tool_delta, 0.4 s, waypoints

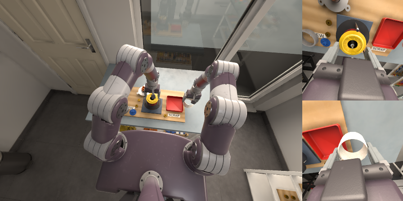R 303 781 439, 0 100 0, 99 0 -13, 84. L 8 712 443, 0 100 1, 99 0 -12, 82. Base. Head 7 60. Camera 884, 0 87 49, 100 0 0

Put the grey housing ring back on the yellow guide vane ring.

R499500499500500500490 L494464413500500509448 B500500500
